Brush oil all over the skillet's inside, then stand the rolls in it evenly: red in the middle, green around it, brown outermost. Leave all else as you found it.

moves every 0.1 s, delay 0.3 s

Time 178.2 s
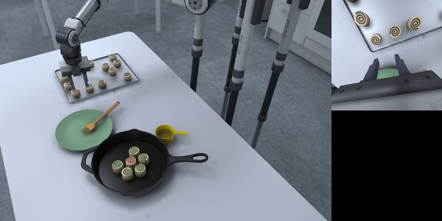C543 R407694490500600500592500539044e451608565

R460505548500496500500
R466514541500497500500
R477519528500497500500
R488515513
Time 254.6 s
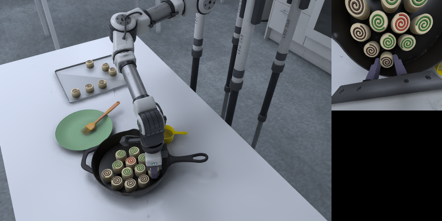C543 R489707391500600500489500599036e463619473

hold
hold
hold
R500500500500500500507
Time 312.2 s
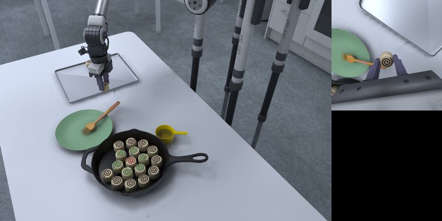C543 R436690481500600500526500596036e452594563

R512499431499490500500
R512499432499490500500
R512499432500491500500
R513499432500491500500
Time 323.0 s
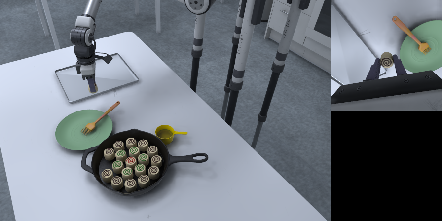C543 R425690479501600500513500401036e450590556

R518500435500520500500
R518500435500520500500
R518499435500520500500
R518499436499521500500
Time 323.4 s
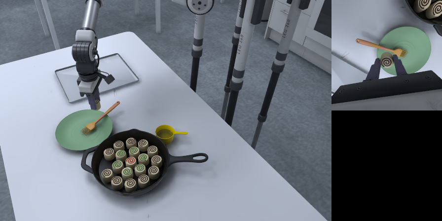C543 R432690453500600500484500401036e446592534

R518499436499521500500
R518499436500520500500
R517504440500518500500
R514515450500516500500
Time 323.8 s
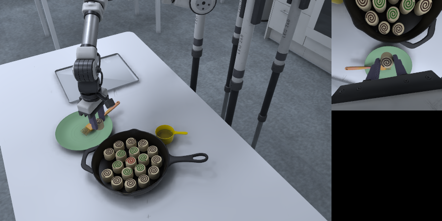C543 R440689426500600500457500410036e447596510

R509520467500511500500
R504516484
R500508496499501501500
hold
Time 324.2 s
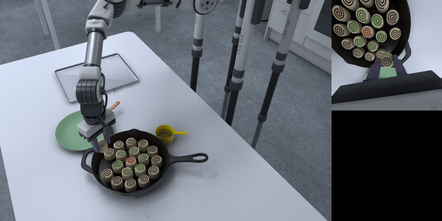C543 R447692403501600500435501424036e454602488

R500501501
hold
hold
hold
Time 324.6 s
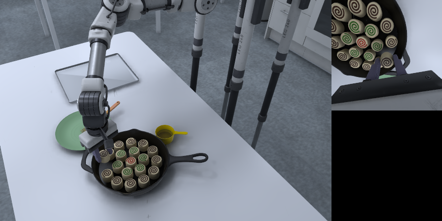C543 R448696399500600500432500427036e456606483

R499509501
R498520501
R498527501
R499526500
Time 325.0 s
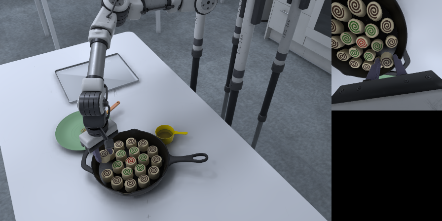C543 R448696399500600500432500427036e456605484

R500520500
R500513500
R500507500
hold
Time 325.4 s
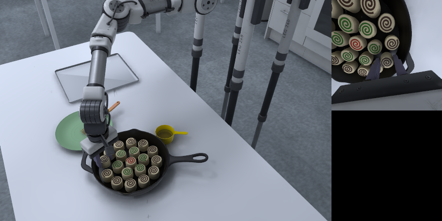C543 R447705399500600500432500427036e456611482

hold
R500501500500500500506
hold
hold
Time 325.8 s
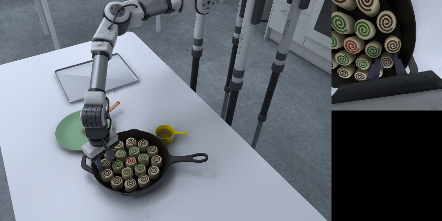C543 R447709399500600500432500427036e456613482

hold
hold
hold
hold
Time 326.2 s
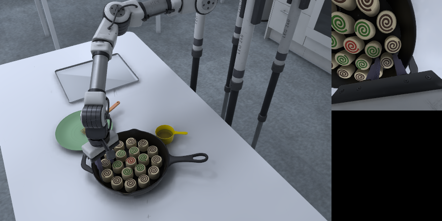C543 R447709399500600500432500427038e456613482

hold
hold
hold
R499499500
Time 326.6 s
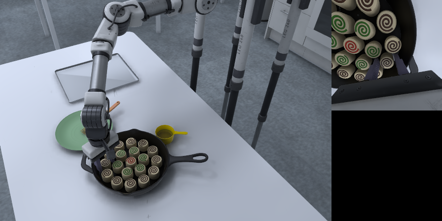C543 R447709399500600500432500427042e456613482

R499497500
R500486500
R500469501
R502455500
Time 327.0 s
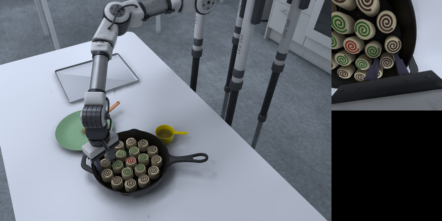C543 R447709399500600500432500427042e456613482

R505449499
R514451499
R526454498
R537458496
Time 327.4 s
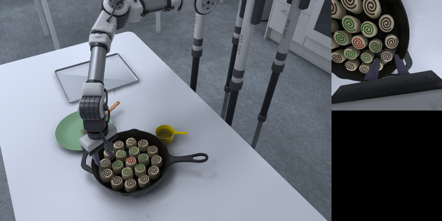C543 R447698399500600500432500427042e455607484

R543459495
R544460495
R543460496
R534469497
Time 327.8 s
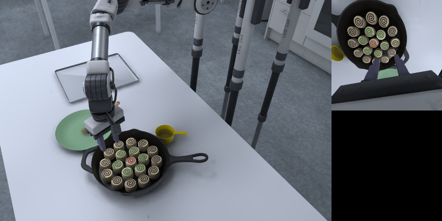C543 R456679398500600500432499427042e456594486

R518484498
hold
hold
hold
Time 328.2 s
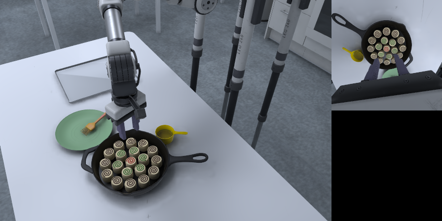C543 R473664397499600499432499427042e461584484

hold
hold
hold
hold
